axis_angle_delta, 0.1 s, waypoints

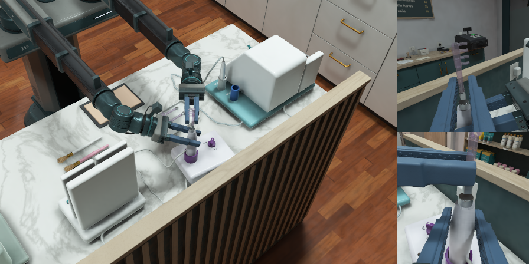R 967 -20 155, 64 71 -30, 74 -67 0, 32. L 949 -27 231, 77 -63 2, -63 -77 -2, 15. Camera 1614 -619 1239, -47 44 -77, 64 76 4

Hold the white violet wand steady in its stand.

right position: 0.1 -0.1 -0.1; rotation: -0.29 -0.90 0.31 0.1; gripper: 2.9
left position: -0.1 0.1 0.1; rotation: -0.66 -0.75 0.04 0.8; gripper: 0.0
